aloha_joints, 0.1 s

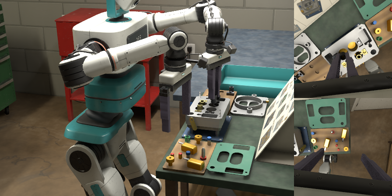R joints 119 68 -102 106 -75 101 -132, 411 -351 168, 0 0 -100, -15 -99 0, 128. L joints 104 7 -92 81 104 -92 49, 452 -22 127, 0 1 -100, -42 -91 -1, 18. Torso joints 355. Base. Camera 826 -1628 794, -34 86 -38, 93 36 -4
[1.813, 0.122, -1.612, 1.416, 1.811, -1.605, 0.861, 0.14, 2.080, 1.182, -1.777, 1.856, -1.314, 1.771, -2.306, 1.00, 0.355, 0.000, 0.000, 0.000]

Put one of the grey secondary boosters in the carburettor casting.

[1.796, 0.130, -1.621, 1.432, 1.799, -1.581, 0.940, 0.00, 2.079, 1.182, -1.776, 1.857, -1.314, 1.770, -2.306, 1.00, 0.355, 0.000, 0.000, 0.000]
